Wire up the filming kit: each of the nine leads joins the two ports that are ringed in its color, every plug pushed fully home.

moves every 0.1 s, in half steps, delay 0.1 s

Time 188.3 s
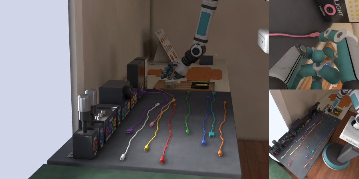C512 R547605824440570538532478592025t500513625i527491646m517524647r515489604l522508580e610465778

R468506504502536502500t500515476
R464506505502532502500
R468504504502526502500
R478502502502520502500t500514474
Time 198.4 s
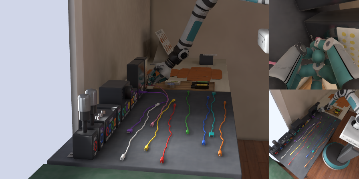C512 R522612828434574512495479598014t500513625i502500641m501514647r515490604l522508581e606481782

R494498499i512495506
R498496498i512495507
R502498498
R506498497t500515476i510497505
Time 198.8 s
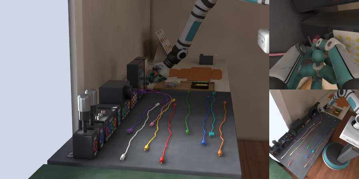C512 R521612829434574512495479598011t500513625i507497644m503509646r515490604l522508580e606481782

R506498497t500515475i514497506
Ri517498506
R502498498i518500506
Rt500515477i518501506
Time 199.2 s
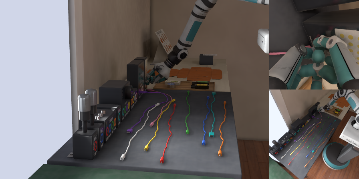C512 R522612828434574512495479598010t500513625i512494646m504506645r515490604l522508580e606481782

R502496498i518502505
R511496496i517502505
R526496495t500514476i514502505
R533498494t500514475i507502503
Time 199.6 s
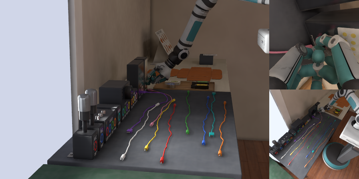C512 R523612828434574512495479598010t500514626i519496648m505506645r515490604l522508580e606481782

R538500495t500514474i494500499
R538502497500500502500i488499496
R536504499t500515477i489498496
R522502498t500515477i493499497
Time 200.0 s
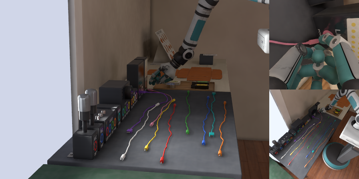C512 R530612827433573512495479598010t500513624i521497650m504505644r515489603l522508580e609478784

hold
R502498498t500514476
Rt500514475
Ri510497500m506509502
Rm505509501
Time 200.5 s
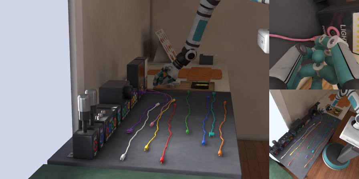C512 R533613827433573512495479598010t500514625i515495647m504505644r515489603l522508580e610477784

Rt500514477i510497500m506509501
Ri506498499m506509500
Rm508510501
Rt500514476
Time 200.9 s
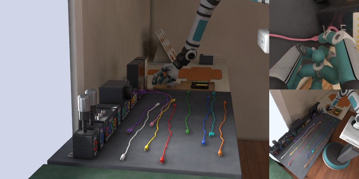C512 R533613827433573512495479598019t500514625i526492647m511516645r515489603l522508580e610477784

Rt500514475i501499500m504505501
hold
hold
Rt500514477r497494490
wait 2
R510482500t500514476
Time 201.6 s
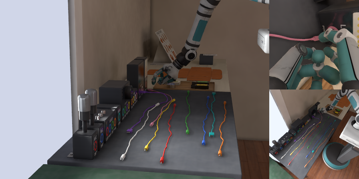C512 R533613827433573512495479598024t500514625i527491646m517522646r515489603l522508580e610477784

R519468503t500514475
R515464515
R505474526
R499484518t500514476
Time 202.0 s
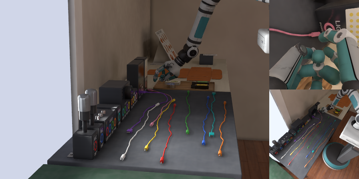C512 R536608829433573512495479598024t500514624i527491646m517522646r515489603l522508579e612473785

Rt500514477
hold
Rt500514476
hold
hold
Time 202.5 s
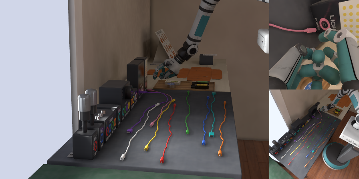C512 R535606831433573512495479598025t500514624i527491646m517522646r515489603l522508579e613472785

hold
R500498498t500514477
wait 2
Rt500514476
hold
R509496494500502500500
R524494489500508500500
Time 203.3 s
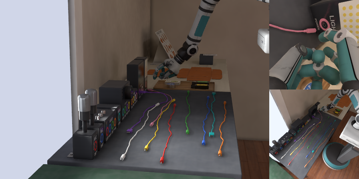C512 R535606831433573512495479598025t500514624i527491646m517522646r515489603l522508579e613472785

R539492482500516500500t500514477
R552490474500524500500
R541492472500530498500
R516496477500532498500
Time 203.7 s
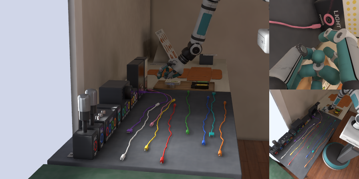C512 R544605827435573521509479597025t500514624i527491646m517522646r515489603l522508579e614465782

R481502485500532498500t500513475
R448508492500530498500
R436508496500526500500
R447506498500520500500t500514477
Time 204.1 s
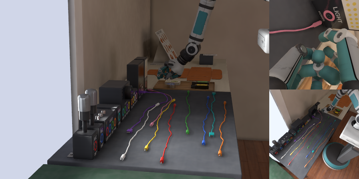C512 R538606825443574535530479593025t500514623i527491646m517522646r516489602l522508579e606468775

R467502498500512500500
hold
hold
hold
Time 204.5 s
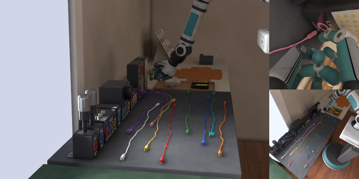C512 R532607825446574539537479591025t500515624i527491646m517522646r516489602l522508579e603469773

hold
R500498500
Rt500501501i498501500m499499500r495497508
Rt500479516r493499511
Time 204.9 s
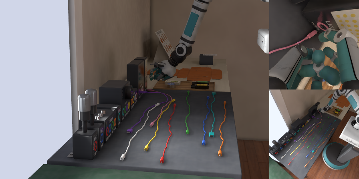C512 R531607825446574539537479591025t500515624i527491646m517522646r516489602l522508579e603469773

Rt500482510r493500511
Rt500481508r494501510
Rt500481506r498502508
Rt500486505r499502507
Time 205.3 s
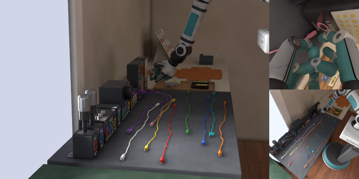C512 R531607825446574539537479591018t500490639i525492646m516522646r508489619l521507591e603469773

Rr499502507
Rt500497501r498502507
Rt500499501r498502507
Rt500497503r498502506
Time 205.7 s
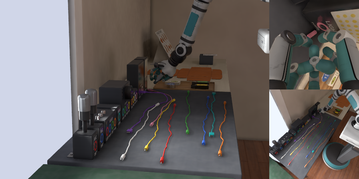C512 R531607825446574539537479591021t500482642i525492646m516521646r506492628l520506593e603469773

Rt500494504
Rt500495504
hold
Rt500507501r504495491
Rt500522494r507491486
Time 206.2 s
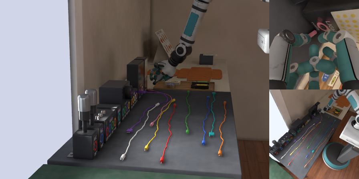C512 R531607825446574539537479591023t500476647i525492646m516521646r505493632l520506593e603469773

Rt500531482r507491485
Rt500533471r505493487
Rt500529468r502495488
Rt500524472r500494489
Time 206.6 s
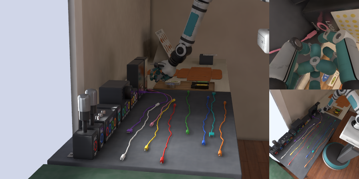C512 R531607825446574539537479591016t500503633i525492646m516521646r514488617l521506589e603469773

Rt500522469r499494488
Rt500520470r499494488
Rt500519473r499494488
Rr499493486
Rt500518473r499493486
